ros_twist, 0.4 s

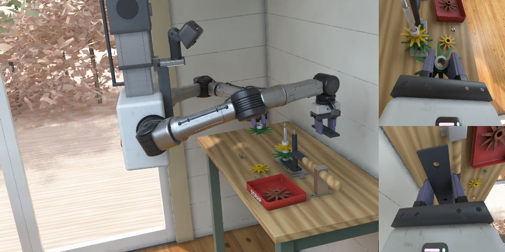R 678 -233 233, 0 0 -100, -98 -18 0, 39. L 499 102 156, 0 -88 -47, -100 0 0, 30. Base. Camera 112 -1828 868, 4 94 -33, 99 -7 -10

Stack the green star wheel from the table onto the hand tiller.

right_twist: {linear: {x: 0.000, y: 0.000, z: 0.000}, angular: {x: 0.00, y: 0.00, z: 0.00}}
right_gripper: {position: 0.029}
left_twist: {linear: {x: 0.100, y: -0.117, z: 0.170}, angular: {x: 0.00, y: 0.00, z: 0.00}}
left_gripper: {position: 0.000}
cmd_vel: {linear: {x: 0.000, y: 0.000}, angular: {z: 0.000}}
